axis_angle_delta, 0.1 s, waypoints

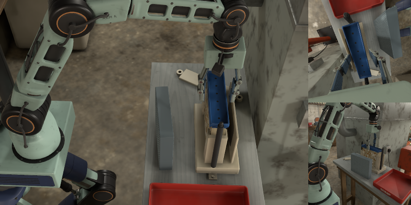R 537 82 207, 0 0 -100, -100 0 0, 70. Base. Camera 400 -698 1032, -3 67 -74, 100 4 0

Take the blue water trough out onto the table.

position: 0.1 0.0 0.1; gripper: 1.0
base: -0.1 0.0 0.0
